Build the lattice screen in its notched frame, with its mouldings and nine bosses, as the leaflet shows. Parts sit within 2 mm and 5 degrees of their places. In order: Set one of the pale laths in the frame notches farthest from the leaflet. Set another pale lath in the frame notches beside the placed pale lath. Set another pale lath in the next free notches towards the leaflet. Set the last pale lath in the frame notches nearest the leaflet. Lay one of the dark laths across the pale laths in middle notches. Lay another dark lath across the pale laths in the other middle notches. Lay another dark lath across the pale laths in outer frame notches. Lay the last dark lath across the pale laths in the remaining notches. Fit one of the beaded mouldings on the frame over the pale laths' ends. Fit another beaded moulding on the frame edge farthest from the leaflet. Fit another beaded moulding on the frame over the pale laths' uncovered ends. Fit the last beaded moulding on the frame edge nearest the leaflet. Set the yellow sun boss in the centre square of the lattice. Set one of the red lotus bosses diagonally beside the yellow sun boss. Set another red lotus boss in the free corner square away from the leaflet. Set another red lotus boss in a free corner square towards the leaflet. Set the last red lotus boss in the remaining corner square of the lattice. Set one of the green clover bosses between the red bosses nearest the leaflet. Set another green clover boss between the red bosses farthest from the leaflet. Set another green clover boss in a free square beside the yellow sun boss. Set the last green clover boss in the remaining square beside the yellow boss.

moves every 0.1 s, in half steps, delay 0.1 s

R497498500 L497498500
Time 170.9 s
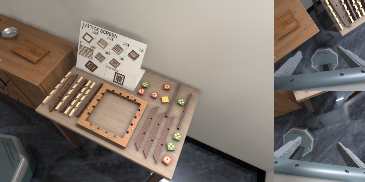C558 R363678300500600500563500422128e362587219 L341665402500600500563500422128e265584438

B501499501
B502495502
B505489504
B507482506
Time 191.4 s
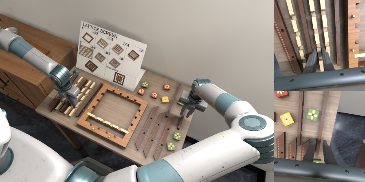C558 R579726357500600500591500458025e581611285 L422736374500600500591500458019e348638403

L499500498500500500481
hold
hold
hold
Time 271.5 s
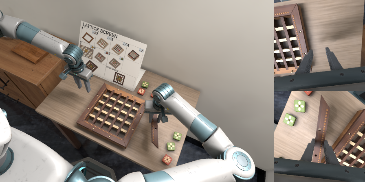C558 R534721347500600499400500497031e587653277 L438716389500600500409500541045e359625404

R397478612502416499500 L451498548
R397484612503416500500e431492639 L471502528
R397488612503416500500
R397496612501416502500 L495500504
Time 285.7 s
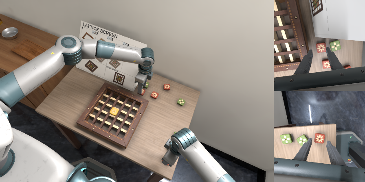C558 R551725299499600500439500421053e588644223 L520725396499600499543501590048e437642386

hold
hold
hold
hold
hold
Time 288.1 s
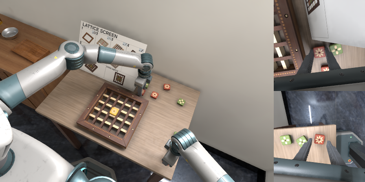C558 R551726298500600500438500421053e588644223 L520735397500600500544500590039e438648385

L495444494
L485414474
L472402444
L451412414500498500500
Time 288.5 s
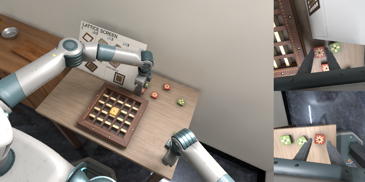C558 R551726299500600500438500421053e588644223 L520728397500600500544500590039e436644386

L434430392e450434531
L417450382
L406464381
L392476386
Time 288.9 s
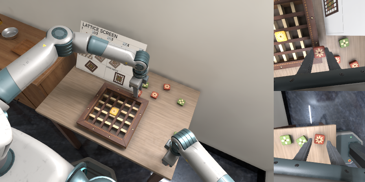C558 R551726298500600500438500421053e588644223 L512716382500600501543499590039e428633392

L381484395
L371492408497498502500
L362498419
L356506432
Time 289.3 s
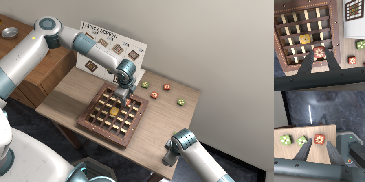C558 R551726298500600500438500421053e588644223 L495713365501600501543499590039e418627397

L356514444
L371536458498498501500
L397554471e442530520
L434564483e469540512
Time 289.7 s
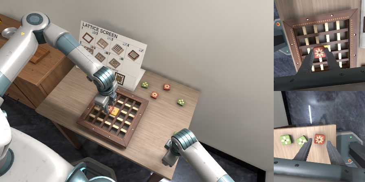C558 R551726298500600500438500421053e588644223 L474715356500600500543499590039e405627401

L465560491e491536505
L486542495e501526502
Le503514500
hold
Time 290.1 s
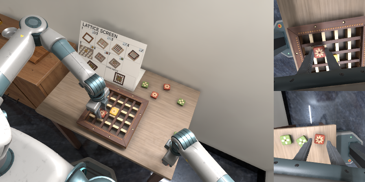C558 R551726298500600500438500421053e588644223 L466725354500600500542500591039e401632403

hold
hold
hold
R499510498 L497502500
R499522498 L499506498499500498500
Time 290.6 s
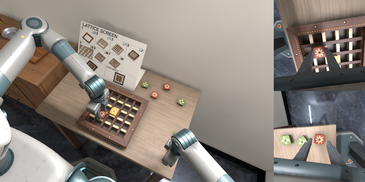C558 R551726298500600500438500421053e588644223 L465726354500600500542500591039e401633403

R499530498 L499510498
R499532498 L499510498
R497528500 L496510498
R497524500 L496510498
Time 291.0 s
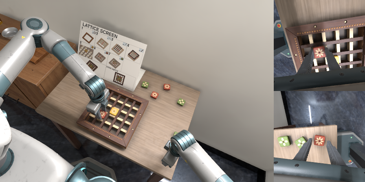C558 R551730298500600500438500421053e588645224 L466727354500600499542501591039e401634403

R497520500 L496508498
R499516498 L497506500
R499512498
hold
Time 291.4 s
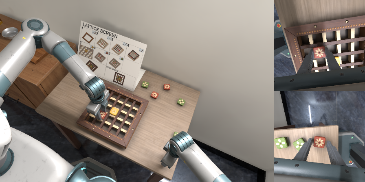C558 R551734298500600500438500421053e588646225 L465729354500600499542501591039e400635403

hold
R497498500500498500460 L499500498502500499514
R497498500500498500460
R497498500500500500461
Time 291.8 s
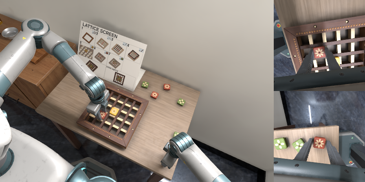C558 R551735298500600500439500421039e588646225 L465729354500600499542500591043e400635403

L497498500500500500500
hold
hold
hold
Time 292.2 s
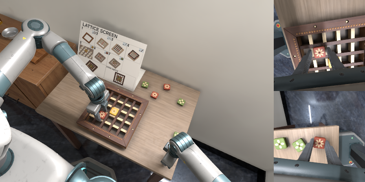C558 R551735298500600500439500421039e588646225 L465729354500600500542500591053e401635403

R495474504 L493476500
R490452513500498500500 L484454505
R473432544502496499500 L453434518
R452430572500492500500e515504602 L422428533500500500540
R431438601500490500500 L393430547500500500540
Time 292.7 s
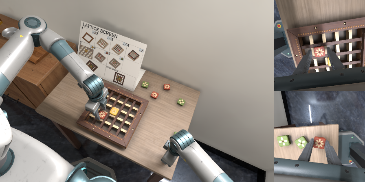C558 R550729300500600500439500421039e588646226 L464724355501600500542500591053e398632403

R417450612499488498500 L378436554500500500540
R405462613499488498500 L372442556501500502535e346456500
R396472608500488500500 L370448555e337458492
R387480600500488500500 L369450556
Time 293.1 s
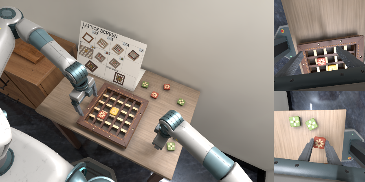C558 R539721317500600500444500417039e591648250 L446714363501600500542500591128e375624405

R380486590501488502500e464516679 L369456556
R371490582502488499500e456518675 L372464553
R365494574503486500500e442514671 L381472549
R361500562503486500500 L405486540
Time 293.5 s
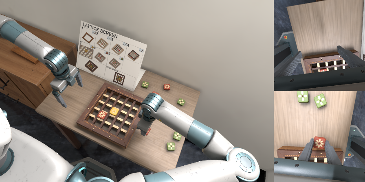C558 R521719332500600499449500414039e587651278 L426707372501600500542500591128e349620401

R361508552501488502500 L431498528
R365516541500488500500 L459504516
R378524531500490500500
R409534520
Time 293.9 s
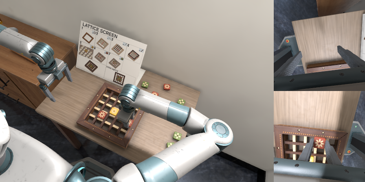C558 R499719341500600500455500411039e575654304 L413705377501600500542500591128e332621396

R446538509501496502500
R476530501
hold
hold
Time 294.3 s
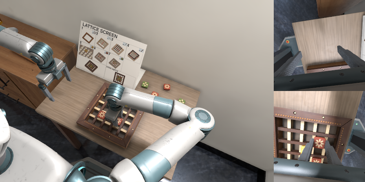C558 R488725344500600500458500409039e567659314 L412706378500600500542500591128e331621395

hold
hold
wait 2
R503498498 L502498496
L505498496
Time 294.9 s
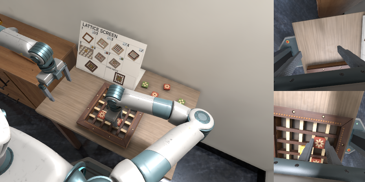C558 R487726344500600500458500409039e567660314 L412706378500600500542500591128e331621395

R503498498
hold
hold
hold
R500502497
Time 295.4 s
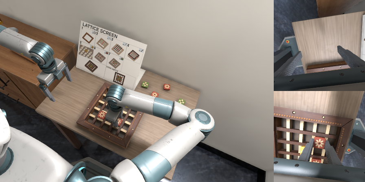C558 R488726344500600500458500409039e567660314 L413706378500600500542500591128e332621396

R500506497
R500510497
R499510498
R499512498
R499512498
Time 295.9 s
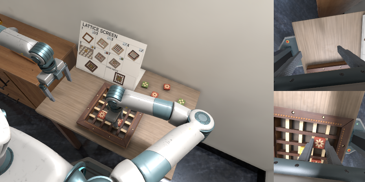C558 R488727344500600500458500409039e567661313 L413706378500600500542500591128e332621396

hold
R500506497500500500514
hold
hold
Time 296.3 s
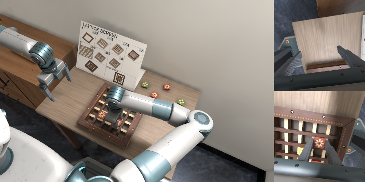C558 R488729344500600500458500409053e567662313 L413706378500600500542500591128e332621396

hold
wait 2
R504478502
R513460510
R541450537500502500500e521454489
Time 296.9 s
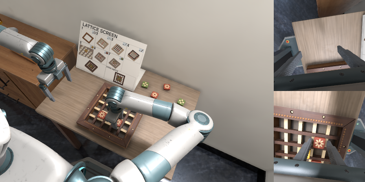C558 R488729344500600500458500409053e567662313 L413706378500600500542500591128e332621396

R569456560500504500500
R592468583
R604478592500504500500
R607486597
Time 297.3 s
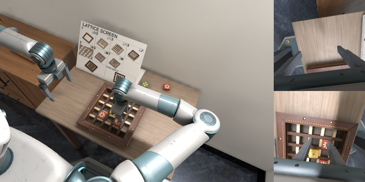C558 R496722352500600500457500410053e570655311 L413706378500600500542500591128e332621396

R610490597502504499500
R610496597502504499500
R610498597502504499500
R610504597502504499500
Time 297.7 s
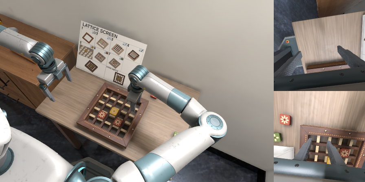C558 R513720367500600499455499410053e573653307 L413706378500600500542500591128e332621396

R609508598502504499500
R602514593e484494525
R593518585503504498500
R573522565
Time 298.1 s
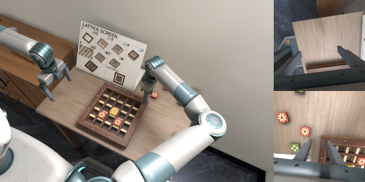C558 R530721383499600499454499411053e572652309 L413706378500600500542500591128e332621396

R551524544
R528520524
R513512510502500499500
hold
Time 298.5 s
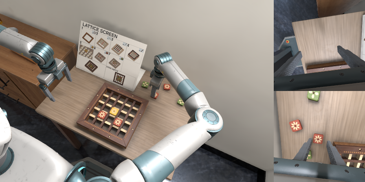C558 R540725391500600500452500412053e570652312 L413706378500600500542500591128e332621396

hold
R499498498
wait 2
R499520498
R499540498
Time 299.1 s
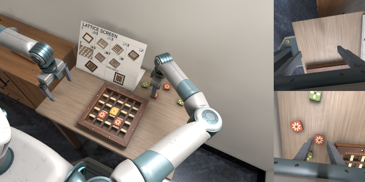C558 R540726392500600500452500412053e570652312 L413706378500600500542500591128e332621396

R499552498
R500546497
R500530497
hold
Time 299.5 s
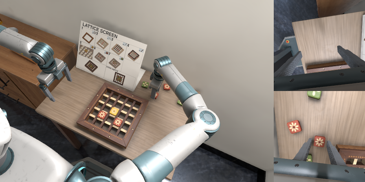C558 R540732392500600500452500412053e569656312 L413706378500600500542500591128e332621396

hold
R499500498500500500460
R499498498500500500460
R499498498500500500460
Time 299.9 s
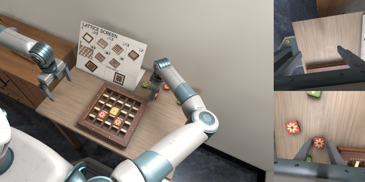C558 R540735392500600500452500412049e569657312 L413706378500600500542500591128e332621396

R500498497500500500490
R500498497500500500490
R500498497500500500490
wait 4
R499472498
R496446495
R476416486500498500500
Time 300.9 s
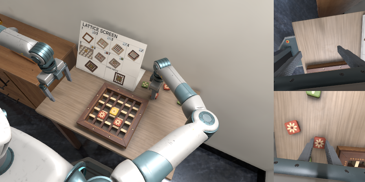C558 R540734392500600500452500412039e569657312 L413706378500600500542500591128e332621396

R453404468
R421414450500496500500
R397434435500496500500
R380460423498494501500
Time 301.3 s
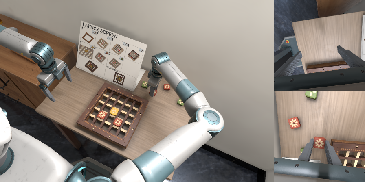C558 R535721389500600500453501412039e571651311 L413706378500600500542500591128e332621396

R374476418
R371492418498494501500
R372504416
R383524424498496501500
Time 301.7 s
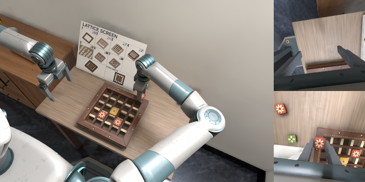C558 R516716377501600501456501410039e571649312 L413706378500600500542500591128e332621396

R400540436498496501500
R433552456
R463552475
R487538490e494518502 L500498497
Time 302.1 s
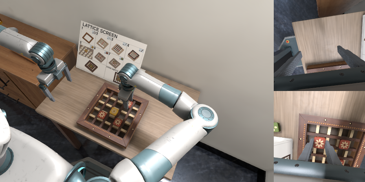C558 R499721367501600500458500409039e567654316 L413706378500600500542500591128e332621396

R496520495
hold
hold
hold
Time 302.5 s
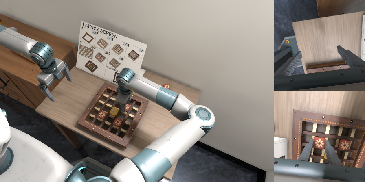C558 R498726365500600500458500409039e566656316 L413706378500600500542500591128e332621396

hold
R502502499
R502506499
R502510499
R500510497
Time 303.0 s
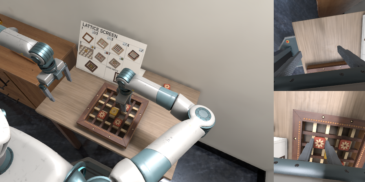C558 R498726366500600500458500409039e566656316 L413706378500600500542500591128e332621396

R500510497
R499510498
R499508498
R499506498501500502514
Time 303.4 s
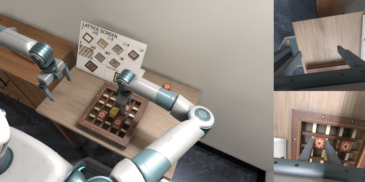C558 R498728365500600500458500409039e566658316 L413706378500600500542500591128e332621396

hold
hold
hold
hold
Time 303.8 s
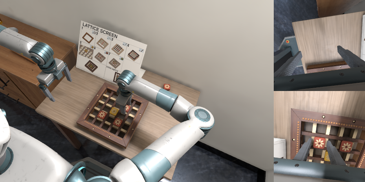C558 R498729366500600500458500409053e566658315 L413706378500600500542500591128e332621396

hold
R507478502500498500500
R520458510500496500500
R553450533500492500500
R584454554500486500500
